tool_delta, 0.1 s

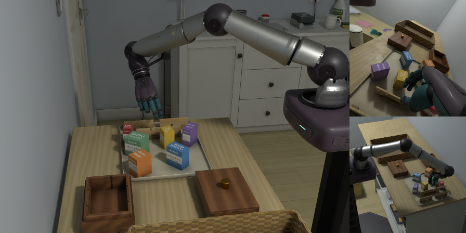R -58 621 1270, 24 97 1, 15 -3 -99, 16, tips 15 31 124, 23 62 125, 6 63 125, -10 40 66, -22 39 60. Base. Camera 725, 0 45 90, 100 0 0

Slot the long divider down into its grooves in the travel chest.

R495498526500500500493t500506500i500495500m500495500r500500500l500500500
